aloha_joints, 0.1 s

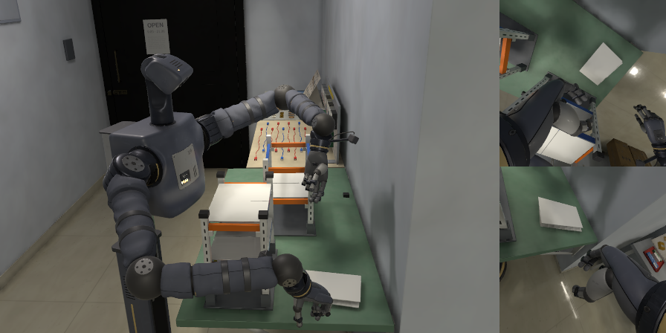R joints 56 46 -60 82 88 -64 -34, 578 -220 120, -9 -2 -100, 51 86 -6, 40, tips 15 19 124, 24 74 125, 6 74 125, -10 40 66, -21 39 60. L joints 112 47 -110 102 122 -68 135, 501 104 318, -6 -87 -48, 2 -49 87, 40, tips 15 -19 124, 24 -74 125, 7 -74 125, -10 -40 66, -21 -39 60. Torso joints 769. Base. Camera 834 -1132 903, -38 85 -36, 92 39 -4
[1.955, 0.825, -1.912, 1.786, 2.135, -1.183, 2.363, 0.41, 0.015, -0.019, 0.124, 0.024, -0.074, 0.125, 0.007, -0.074, 0.125, -0.010, -0.040, 0.066, -0.021, -0.039, 0.060, 0.979, 0.804, -1.044, 1.426, 1.538, -1.114, -0.588, 0.42, 0.015, 0.019, 0.124, 0.024, 0.074, 0.125, 0.006, 0.074, 0.125, -0.010, 0.040, 0.066, -0.021, 0.039, 0.060, 0.769, 0.000, 0.000, 0.000]

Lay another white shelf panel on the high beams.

[1.959, 0.816, -1.918, 1.785, 2.128, -1.191, 2.373, 0.41, 0.015, -0.019, 0.124, 0.024, -0.074, 0.125, 0.007, -0.074, 0.125, -0.010, -0.040, 0.066, -0.021, -0.039, 0.060, 0.972, 0.800, -1.040, 1.428, 1.542, -1.105, -0.598, 0.41, 0.015, 0.020, 0.124, 0.024, 0.074, 0.125, 0.006, 0.074, 0.125, -0.010, 0.040, 0.065, -0.021, 0.039, 0.060, 0.769, 0.000, 0.000, 0.000]
